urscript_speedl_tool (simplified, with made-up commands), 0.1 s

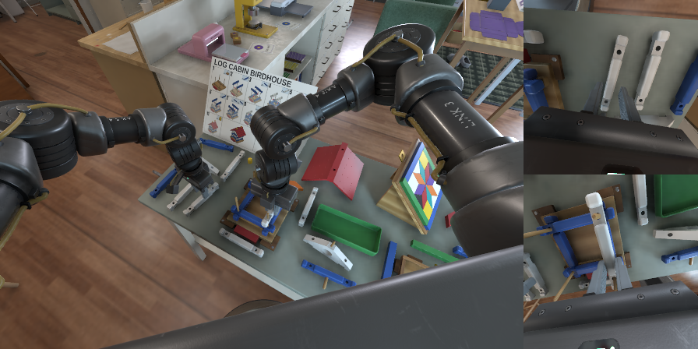R 30 581 302, 0 100 0, 88 0 -48, 17. L -201 639 395, 0 100 -1, -78 1 62, 30. Base. Head -12 54. Camera 691, 0 81 59, 100 0 0

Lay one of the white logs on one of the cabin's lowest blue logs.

right: speedl(in_tool([0.000, 0.004, 0.103, 0.00, 0.00, 0.00]), a=5)
right: rq_move(234)
left: speedl(in_tool([-0.007, 0.001, 0.079, 0.00, 0.00, 0.00]), a=5)
left: rq_move(186)
set_base([0.000, 0.000, 0.00])
set_head([0.00, 0.00])
